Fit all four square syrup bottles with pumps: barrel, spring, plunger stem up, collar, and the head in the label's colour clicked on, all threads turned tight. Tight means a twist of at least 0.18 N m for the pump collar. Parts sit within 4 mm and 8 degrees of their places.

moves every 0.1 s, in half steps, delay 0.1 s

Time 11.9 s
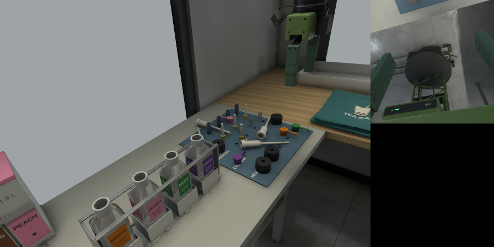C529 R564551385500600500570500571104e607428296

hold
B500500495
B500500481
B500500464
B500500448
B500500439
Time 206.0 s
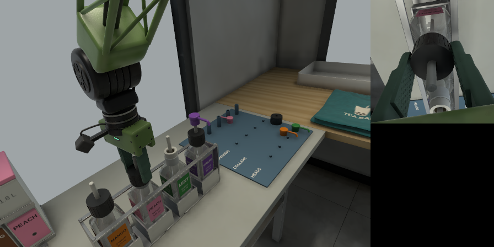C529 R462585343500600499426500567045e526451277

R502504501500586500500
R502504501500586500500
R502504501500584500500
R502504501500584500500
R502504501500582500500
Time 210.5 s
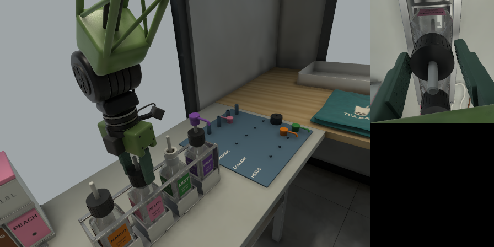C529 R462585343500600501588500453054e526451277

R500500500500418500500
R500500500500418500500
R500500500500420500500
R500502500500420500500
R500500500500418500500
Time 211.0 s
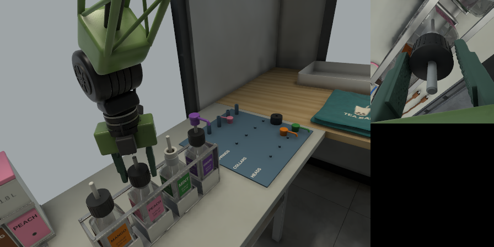C529 R462585343499600501598500518054e526451277

R500498500500418500500
R498500499500418500500
R500502500500418500500
R500500500500418500500
R500500500500418500500
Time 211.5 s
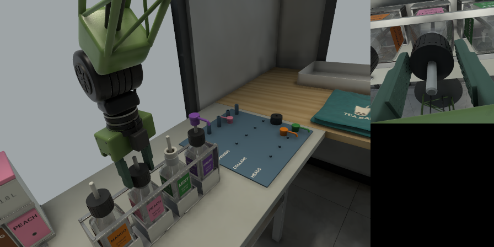C529 R462586343499600500552500585054e526451277

R500500500500418500500
R500500500500426500486
R500500500500454500500
hold
R500500500
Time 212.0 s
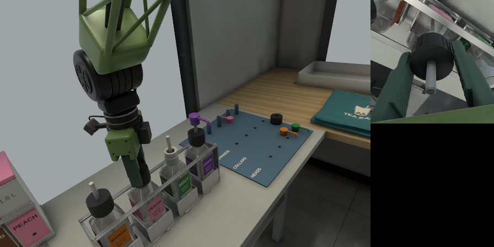C529 R462586343499600499497501600046e526452277

hold
hold
R500500500500500500493
hold
hold
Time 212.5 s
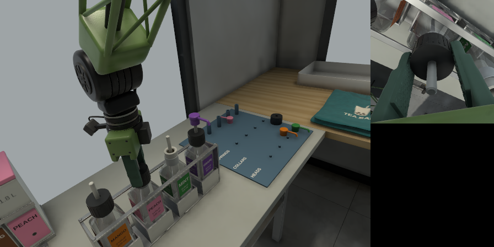C529 R462586343499600499497501600045e526452277

R500500500500534500504
R500500500500568500500
R500500500500582500500
R501500502500582500500
R501500502500582500500
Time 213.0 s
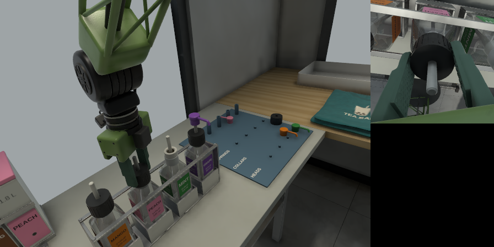C529 R462586343499600500543501590045e526452277

R499500502500582500500
R500500500500582500500
R500500500500582500500
R501500502500582500500
R501500502500582500500
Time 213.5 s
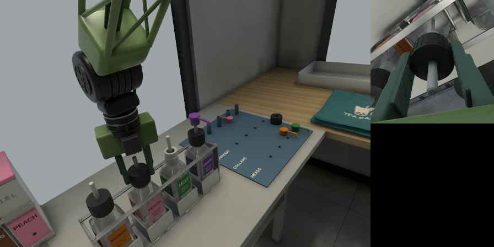C529 R462586343499600501593501537045e526451277

R501500502500582500500
R502500501500582500500
R502500501500582500500
R502500501500582500500
R502500501500582500500
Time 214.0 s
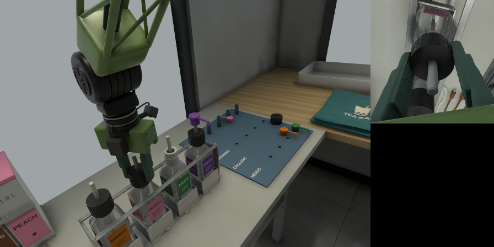C529 R462586343500600501593501463045e526451277

R502500501500582500500
R502500501500582500500
R502500501500582500500
R502500501500582500500
R502500501500582500500
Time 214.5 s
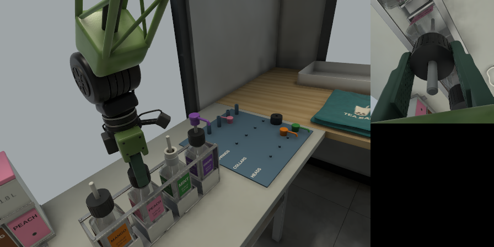C529 R462586343501600501542501409045e526452277

R502500501500582500500
R502500501500582500500
R502500501500582500500
R502500501500582500500
R502500501500572500510
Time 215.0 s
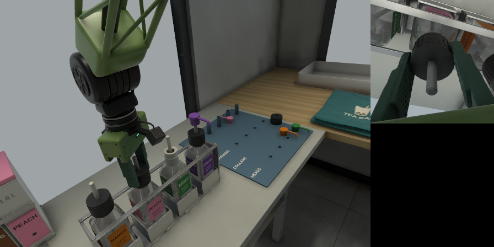C529 R462586343501600500468501405045e525452277

R502500501500542500509
hold
R500500500500502500500
R500500500500490500500
R500500500500460500500
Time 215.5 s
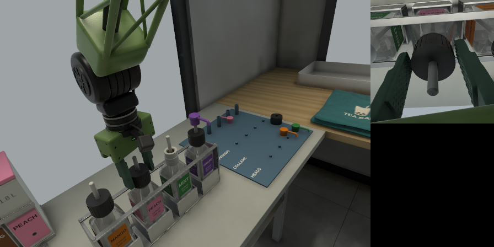C529 R462586343501600500444501417054e526452277

R500500500500432500500
R500500500500420500500
R500500500500418500500
R500500500500418500500
R500500500500418500500
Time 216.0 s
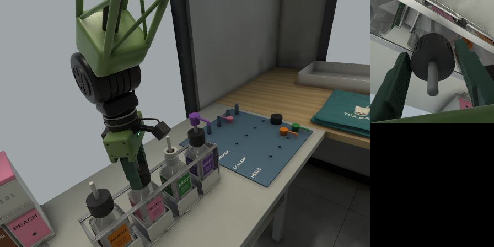C529 R462586343501600501505501400054e526452277

R500500500500418500500
R500500500500418500500
R500500500500418500500
R500500500500418500500
R500500500500418500500
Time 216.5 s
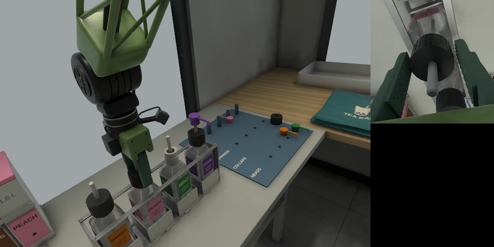C529 R462586343500600501573501431054e526452277

R500500500500418500500
R500500500500418500500
R500498500500418500500
R498500499500418500500
R498500499500418500500
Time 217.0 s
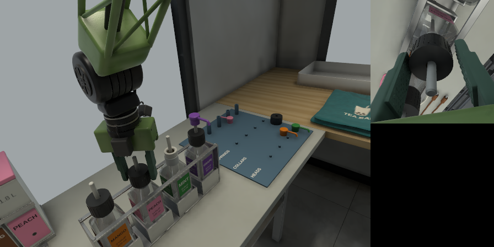C529 R462586343499600501600501500054e526451277

R500500500500418500500
R500500500500418500500
R500500500500418500500
R500500500500418500500
R500500500500418500500
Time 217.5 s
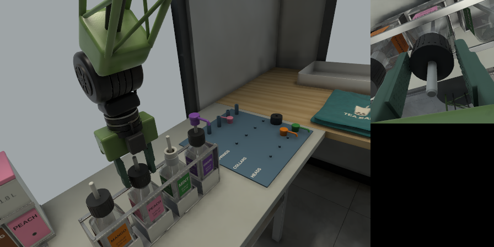C529 R462586343499600500572501569054e526452277

R500500500500418500500
R500500500500418500500
R500498500500418500500
R500500500500434500486
R500502500500466500500
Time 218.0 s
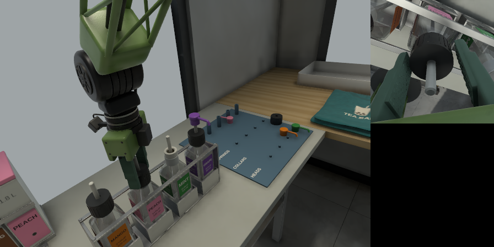C529 R462586343499600499506501600054e526452277

hold
hold
hold
R500500500500500500492
R500500500500516500500
